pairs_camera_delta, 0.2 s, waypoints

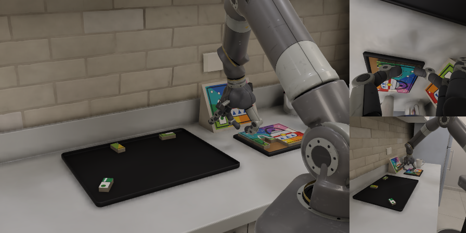R 233 45 1407, 19 85 49, -64 -27 72, 26, tips 0 -26 158, 30 121 160, 0 24 160, -30 121 160. Base. Camera 562, -1 -94 -33

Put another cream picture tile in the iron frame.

position x=-60 y=+1 z=-6 rotation rx=-0.9 ry=-11.5 rz=-3.3 grip=+1 thumb thumb_x=+0 thumb_y=+0 thumb_z=+0 index index_x=+0 index_y=+4 index_z=-4 middle middle_x=+0 middle_y=+0 middle_z=+0 ring ring_x=+0 ring_y=+3 ring_z=-3 | base forward=+0 left=+0 turn_left=+0.0
